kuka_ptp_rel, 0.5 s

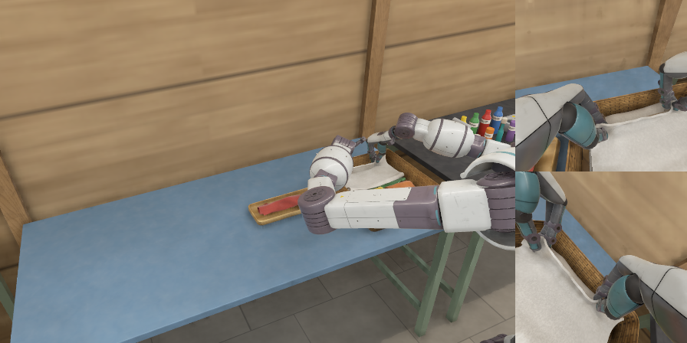R joints 75 26 -55 85 32 -68 28, 874 -71 884, 8 -8 -99, 95 31 5, 0, tips 18 49 153, 31 61 154, 6 63 155. L joints 84 41 -73 89 51 -52 67, 850 118 882, -2 -39 -92, -99 -12 7, 0, tips 22 -47 153, 30 -65 155, 7 -60 154. Torso joints 484. Base. Camera -440 1015 1898, 78 -30 -55, -38 -92 -4

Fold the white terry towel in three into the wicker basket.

R: PTP_REL {A1 -0.04, A2 -0.09, A3 0.01, A4 -0.39, A5 -0.03, A6 0.30, A7 -0.18}
L: PTP_REL {A1 0.19, A2 -0.27, A3 -0.09, A4 -0.73, A5 1.10, A6 -0.16, A7 -0.81}
L: GRIP(0.2)
